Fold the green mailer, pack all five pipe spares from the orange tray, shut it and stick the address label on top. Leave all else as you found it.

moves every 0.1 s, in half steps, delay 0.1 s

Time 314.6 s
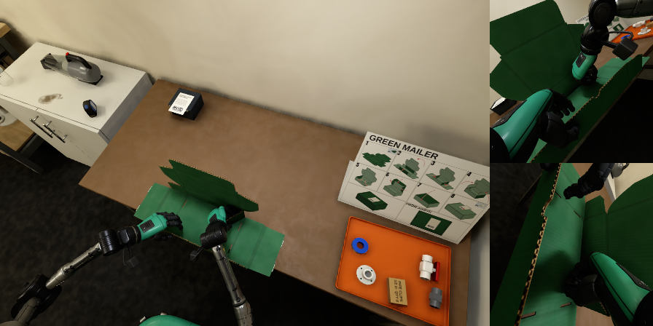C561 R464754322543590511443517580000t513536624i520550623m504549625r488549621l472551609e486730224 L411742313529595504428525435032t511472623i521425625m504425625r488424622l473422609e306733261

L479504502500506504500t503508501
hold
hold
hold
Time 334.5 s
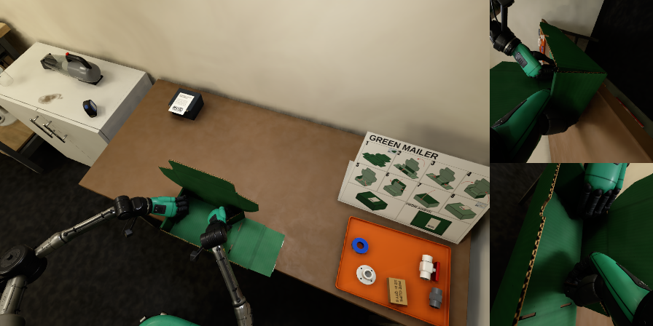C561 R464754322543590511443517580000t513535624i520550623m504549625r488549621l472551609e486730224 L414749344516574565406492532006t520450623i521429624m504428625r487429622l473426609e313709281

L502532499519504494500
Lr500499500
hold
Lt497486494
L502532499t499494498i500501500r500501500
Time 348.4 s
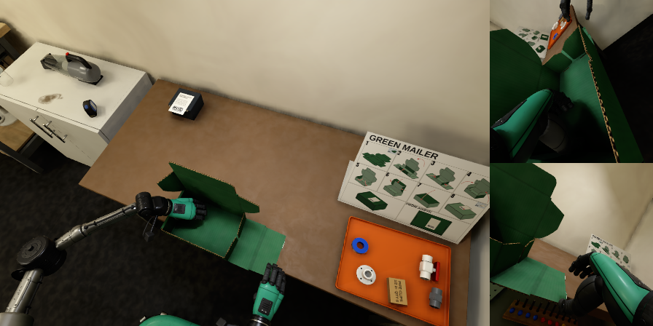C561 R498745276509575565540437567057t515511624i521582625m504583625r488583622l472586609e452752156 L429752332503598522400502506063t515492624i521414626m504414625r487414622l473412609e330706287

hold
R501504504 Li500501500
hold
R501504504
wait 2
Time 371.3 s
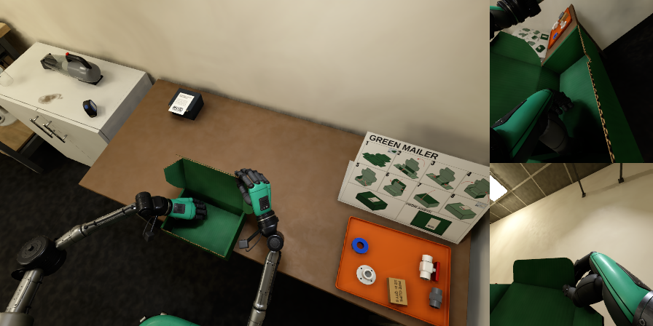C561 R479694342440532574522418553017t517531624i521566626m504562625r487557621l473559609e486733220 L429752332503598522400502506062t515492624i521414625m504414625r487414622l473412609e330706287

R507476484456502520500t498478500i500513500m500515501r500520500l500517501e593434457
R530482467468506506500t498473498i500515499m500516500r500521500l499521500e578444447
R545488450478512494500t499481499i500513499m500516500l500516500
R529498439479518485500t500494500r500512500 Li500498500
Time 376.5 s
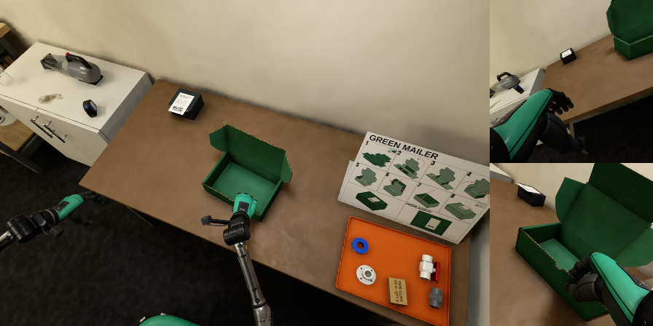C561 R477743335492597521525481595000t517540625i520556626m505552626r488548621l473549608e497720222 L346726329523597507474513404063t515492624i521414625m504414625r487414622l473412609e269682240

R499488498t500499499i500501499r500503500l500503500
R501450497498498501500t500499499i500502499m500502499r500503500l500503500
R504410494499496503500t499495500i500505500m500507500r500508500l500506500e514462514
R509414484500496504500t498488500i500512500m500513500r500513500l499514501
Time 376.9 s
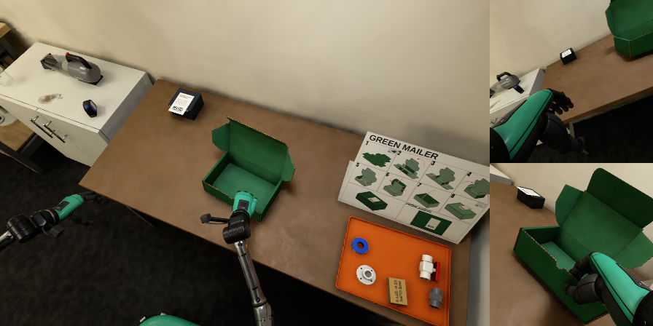C561 R477731335490597521524482595008t517536624i520561625m505557625r488554621l473554608e498716223 L346726329523597507474513404063t515492624i521414625m504414625r487414622l473412609e269682240

R519444467497494503500t498484500i501516500m500513500r500517501l499517501
R536476445498494505500t499482500i501517500m500514500r500518501l498520501
R549494422498492505500t500482500i501517500m499516500r500518500l500516500
R561508405497490508500t500485500i500513500m499517500r500513500l500516500
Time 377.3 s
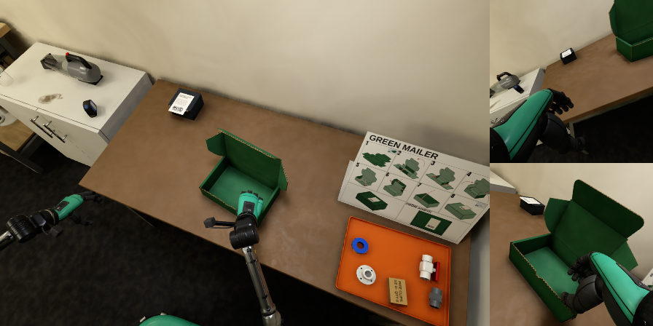C561 R485726321486597519520484597049t515515624i521582625m504576625r488576622l472577610e505713214 L346727329523597507474513404063t515492624i521414625m504414625r487414622l473412609e269682240

R562512402497490508500i500506500m499512500r500513500l502510500
R539510435r500508500
R512504476l500504499
Rm500501500
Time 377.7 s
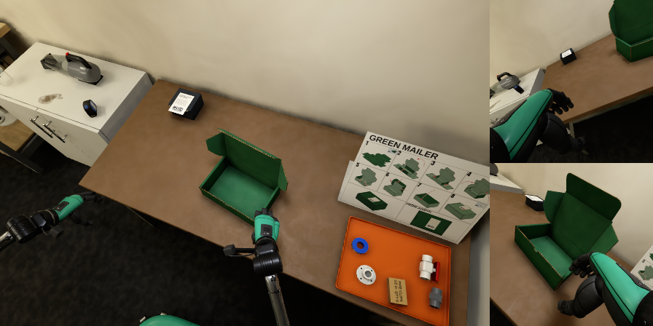C561 R492727310482597518517485597062t515508624i521585625m504585625r488586622l473586610e511711199 L346726328523597507474513404063t515492624i521414625m504414625r487414622l473412609e269682240

hold
R500500500498500501500
hold
L499498498
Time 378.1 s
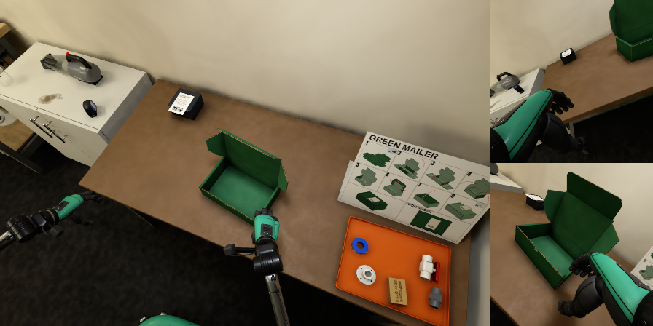C561 R492728310482597517517486598063t515508624i521585626m504585625r488586622l472588609e511711199 L346726329523597507474513404063t515492624i521414625m504414625r487414622l473412609e269682240

L499496496
hold
hold
hold
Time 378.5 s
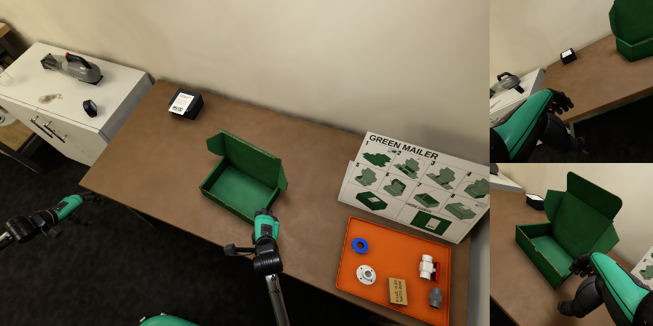C561 R492728310482597517517486598063t515508624i521585626m504585625r488586622l472588609e511711199 L346726328523597507474513404063t515492624i521414625m504414625r487414622l473412609e269682240

R502496499 L500496500
R502482499e496490500 L499484498502500499500e499484498
R499462498502500499500e487480501 L499464498e499464496
R499446496e483470500 L499448498e499450496
R500446496e481468506 L499444496e500452500
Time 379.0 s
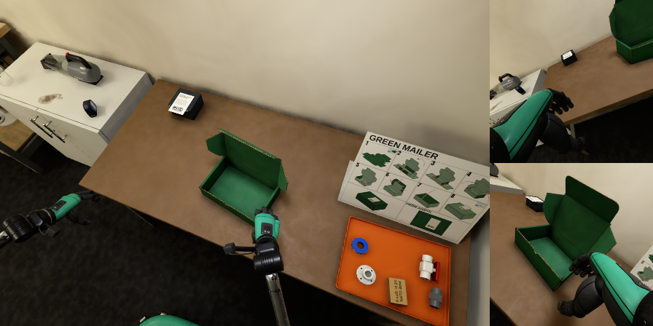C561 R492720310482597518517485597063t515508624i521585626m504585625r488586622l472588609e509707200 L346719328524597508474514405063t515492624i521414625m504414625r487414622l473412609e269675239

R500450500e483468505 L499450498e499458498
R501462502e484468502 L501460502e500464500
R501466502e484468502 L501466502e501468502
R501472502e483470500 L499470503e501470502
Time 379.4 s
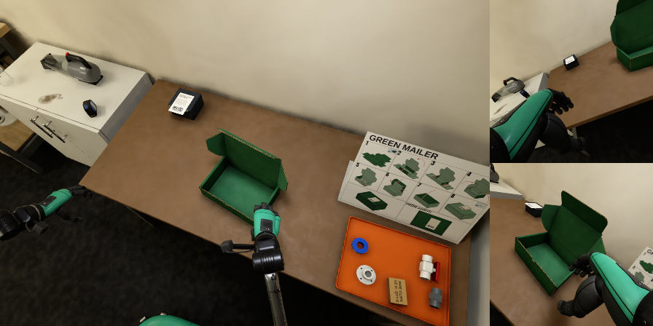C561 R492711310482597517517486597063t515508624i521585626m504585625r488586622l472588609e506700200 L346710328524597507474514405063t515492624i521414625m504414625r487414622l473412609e269667239

R500484500498500501500e483480500 L500482500e503476501
R500498500e487496501 L500498500
hold
R501502502 L501502502498500501500
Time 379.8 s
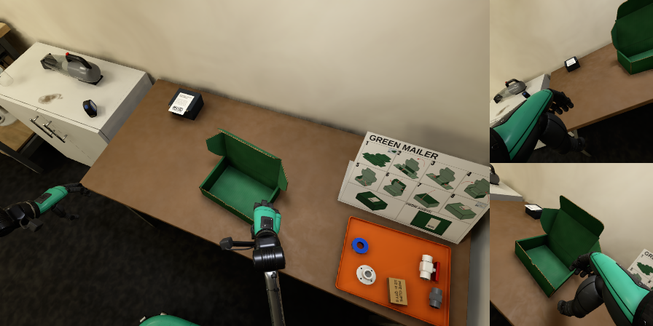C561 R492709310482597517517487598063t515508624i521585626m504585625r488586622l472588609e503698200 L346707328524597507474514405063t515492624i521414625m504414625r487414622l473412609e269664239

hold
hold
B501500499
B505499497
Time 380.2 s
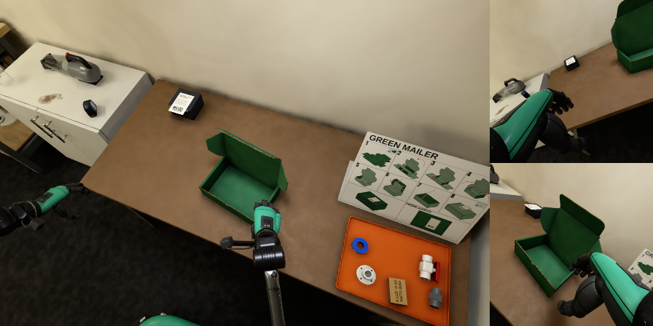C561 R492709310482597517517487598063t515508624i521585626m504585625r488586622l472588609e503698201 L346707328523597507474513404063t515492624i521414625m504414625r487414622l473412609e270664240

B510498492
B516497488
B522497484
B527496480
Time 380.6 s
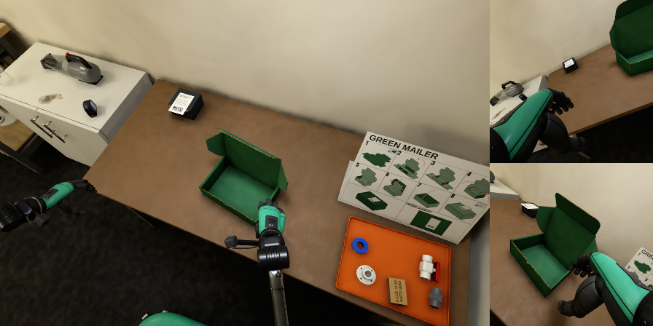C561 R498709312483597517520486597063t515508624i521585626m504585625r488586622l472588609e507698203 L352707334524597506471513405063t515492624i521414625m504414625r487414622l473412609e275664249

B531495477
B535494475
B537493473
B539493471
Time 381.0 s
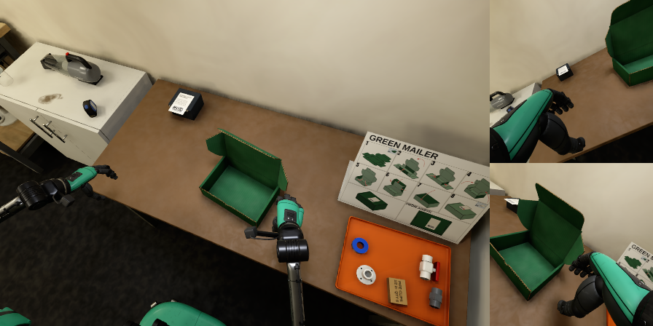C561 R513709316484597518526486595063t515508624i521585626m504585625r488586622l472588609e515698207 L369707349524597505464513407063t515492624i521414625m504414625r487414622l473412609e287664270

B540493470
B540493470
B539493471
B538494472
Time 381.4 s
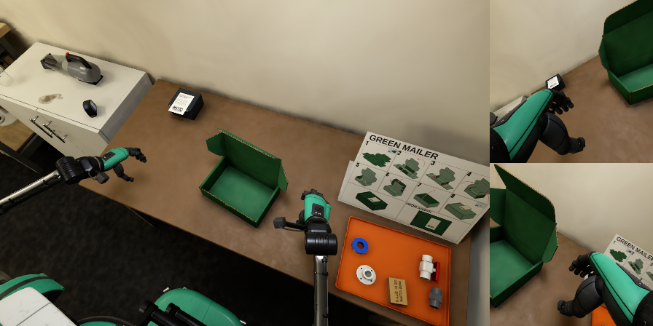C561 R533709320485597520535487593063t515508624i521585626m504585625r488586622l472588609e524698210 L392707365524597502456513411063t515492624i521414625m504414625r487414622l473412609e303664294

B535494474
B531495477
B527495480
B522496484
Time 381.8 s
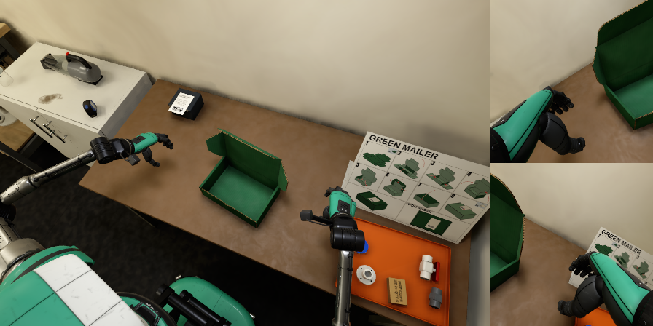C561 R551709322487597521542487590063t515508624i521585626m504585625r488586622l472588609e533698213 L415708378524597500449513415063t515492624i521414625m504414625r487414622l473412609e318664312

B516497488
B510499492
B505500497
hold
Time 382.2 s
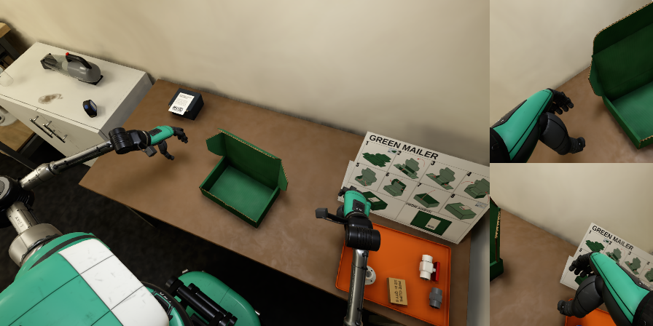C561 R557709322487597521545487589063t515508624i521585626m504585625r488586622l472588609e535698214 L422707382524597500447513416063t515492624i521414625m504414625r487414622l473412609e323664318

hold
hold
hold
E499501
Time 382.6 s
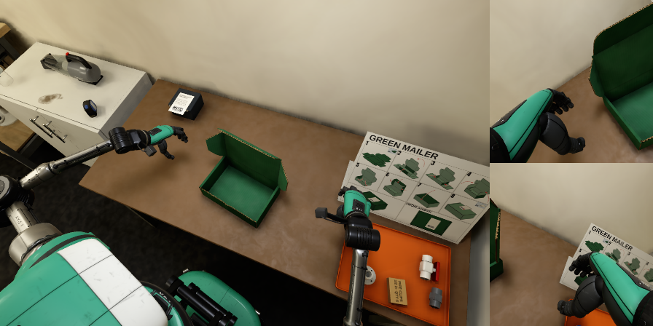C561 R556709322488597521544486589063t515508624i521585626m504585625r488586622l472588609e535698214 L421707382524597500447513416063t515492624i521414625m504414625r487414622l473412609e323664318

E487512
E467531
E453544
E457540
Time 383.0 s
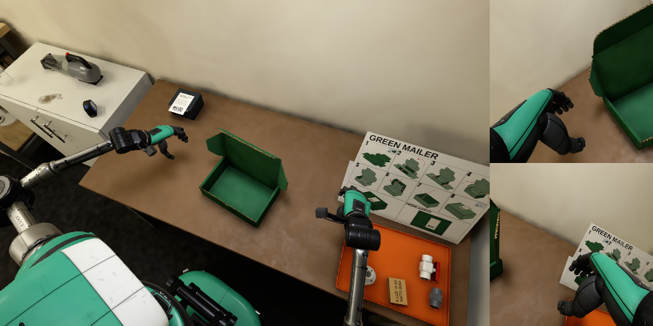C561 R556709322488597521544486589063t515508624i521585626m504585625r488586622l472588609e535698214 L421707382524597500447513416063t515492624i521414625m504414625r487414622l473412609e323664318

hold
hold
hold
hold
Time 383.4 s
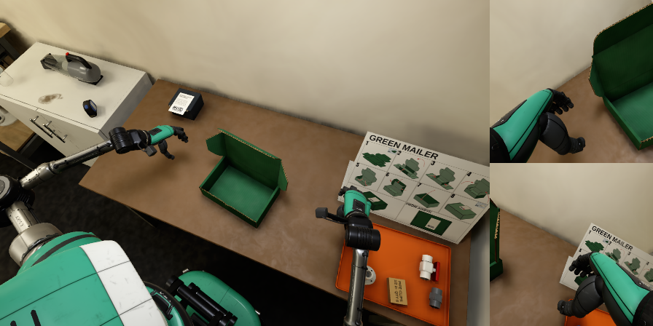C561 R556709322487597521544486589063t515508624i521585626m504585625r488586622l472588609e535698214 L421707382524597500447513416063t515492624i521414625m504414625r487414622l473412609e323664318

hold
hold
R504502495500504500500
R524512468495522496500t500494500i500506500m500506500r500506500l500504499
R546526439492540494500i500507500m500507500r500507500l500505499
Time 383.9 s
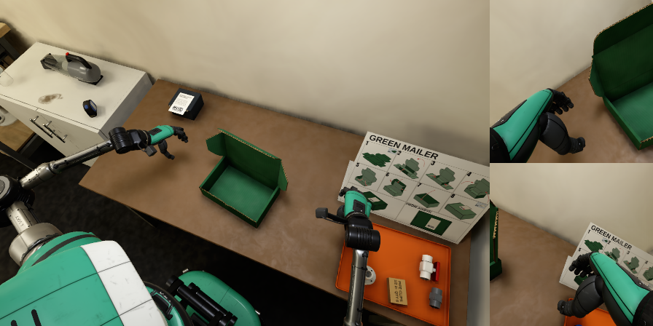C561 R560711318492598520554487583068t515505624i521589626m504588625r488589622l472591608e535698212 L421707382524597500447513416063t515492624i521414625m504414625r487414622l473412609e323664318

R558532426492548491500
R559532427492550491500l500502499
R559532427491552492500t500499500
R559534427489552491500
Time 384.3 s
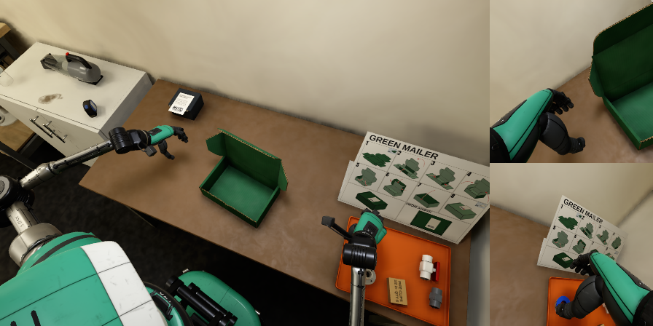C561 R572717303503599516577487563075t515502624i521592626m504592625r488593622l472593607e535697200 L421707381525597500447513416063t515492624i521414625m504414625r487414622l473412609e323664318

R559532427489550491500l500499501
R559532427489550491500
R561534425489552491500l500499501
R562534427489552491500l500501500
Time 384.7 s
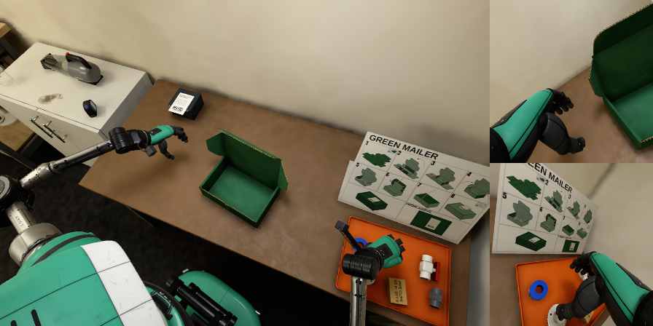C561 R585724287514599506594485531076t515501624i521592626m504592625r488593622l472593608e534697195 L421707382524597500447513416063t515492624i521414625m504414625r487414622l473412609e323664318

R562534427489552491500
R562536427489552491500e499504504
R562536427491552489500e499504510
R558530431491548489500
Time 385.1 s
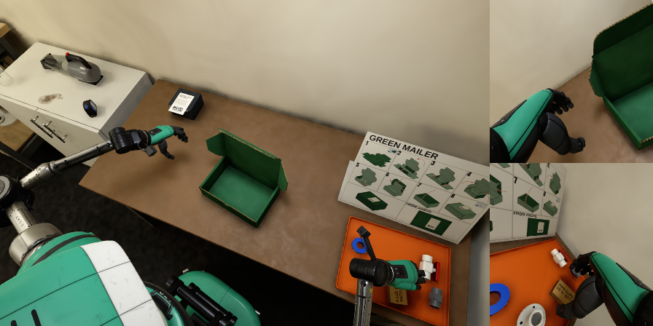C561 R600732269522597491597477491076t515501624i521592626m504592625r488593622l472594607e534698196 L421707382524597500447513416063t515492624i521414625m504414625r487414622l473412609e323664318

R533520457494530495500
R512508486
R501500498
hold
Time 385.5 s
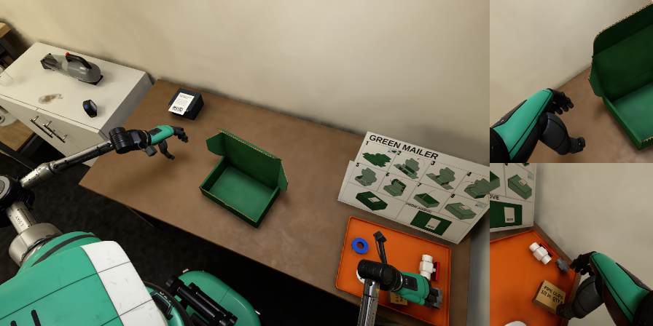C561 R603733265522597488596476483076t515501624i521592626m504592625r488593622l472594607e534699197 L421707382524597500447513416063t515492624i521414625m504414625r487414622l473412609e323664318

hold
hold
R500498497
hold
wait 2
